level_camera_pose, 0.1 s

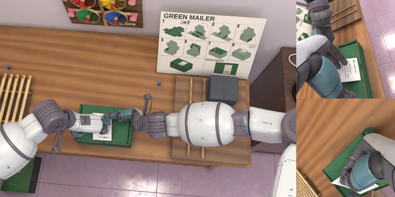R -161 1140 319, -98 20 5, 20 91 36, 0, tips 21 50 153, 25 65 154, 9 55 79. L -229 1116 247, -19 98 0, -96 -18 -23, 72, tips 21 -12 154, 30 -104 155, 6 -104 155. Base. Camera 2100, 0 95 32, 100 0 0
R460785330402520505520591536000t500500500i500500500m500500500 L443779312481598500404482477072t500500500i500500500m500500500 B500500500

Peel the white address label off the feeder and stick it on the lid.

R460785330402520505521591536000t502509497i501493497
